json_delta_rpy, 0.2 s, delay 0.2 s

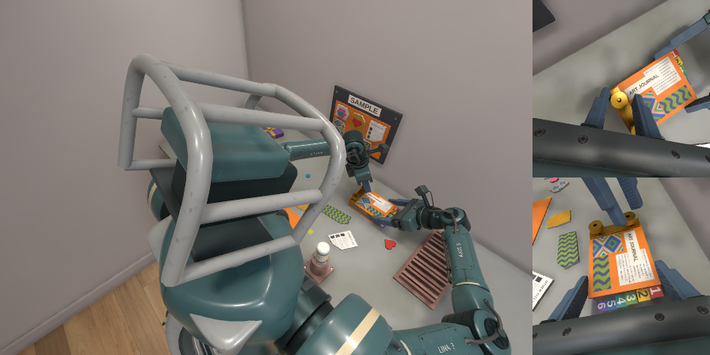R 564 -62 34, -1 82 -57, 100 1 -1, 92. L 589 35 65, 29 -28 -92, -69 -72 0, 32. Base. Camera -54 -208 774, 42 53 -73, 75 -66 -4

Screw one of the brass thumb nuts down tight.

{"right": {"grip": 0.79}, "left": {"position": {"x": -1.0, "y": -1.4, "z": 1.1}, "rotation": {"roll": 5.1, "pitch": 4.9, "yaw": 0.2}}}
